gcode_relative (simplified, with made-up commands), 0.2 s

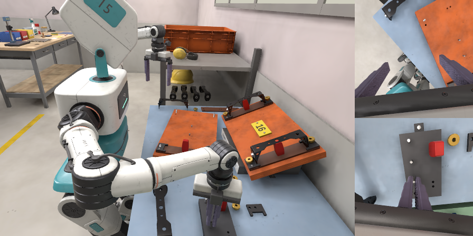R 472 -394 905, 1 0 -100, 97 -25 1, 7. L 271 330 1109, 0 0 -100, 87 -50 0, 128. Base. Camera 328 -824 1497, 5 88 -47, 100 -3 4

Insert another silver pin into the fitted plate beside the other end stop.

T1 G91 G1 X0.7 Y4.3 Z20.7 A0.0 B0.0 C0.0 S0.4
